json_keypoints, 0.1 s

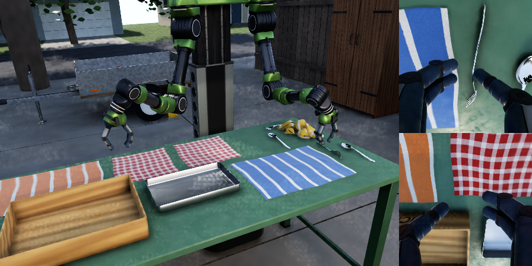R 378 -659 161, 0 -1 -100, -9 100 -1, 45, tips 0 -32 145, 12 31 147, -12 31 147. L 579 265 62, 0 0 -100, 13 99 0, 21, tips 0 20 146, 12 -19 147, -12 -19 147. Base. Camera 1563 -764 673, -86 34 -39, 39 92 -5
{"right": {"points": [378.0, -658.8, 280.7, 381.1, -692.0, 160.9, 375.3, -626.8, 160.6], "thumb": [0.0, -31.8, 145.4], "index": [11.5, 30.8, 146.6], "middle": [-11.5, 30.8, 146.6]}, "left": {"points": [579.0, 265.3, 182.1, 581.8, 285.9, 62.1, 576.4, 244.8, 62.1], "thumb": [0.0, 19.9, 145.8], "index": [11.5, -18.6, 146.7], "middle": [-11.5, -18.7, 146.9]}, "base": [0.0, 0.0, 0.000]}

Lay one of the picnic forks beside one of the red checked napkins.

{"right": {"points": [378.0, -658.7, 280.8, 381.1, -691.8, 161.0, 375.3, -626.8, 160.6], "thumb": [0.0, -31.7, 146.2], "index": [11.5, 30.8, 145.9], "middle": [-11.5, 30.8, 145.9]}, "left": {"points": [587.8, 277.9, 169.2, 589.9, 298.6, 49.3, 585.8, 257.5, 49.2], "thumb": [0.0, 20.0, 145.8], "index": [11.5, -18.8, 146.6], "middle": [-11.5, -18.8, 146.9]}}
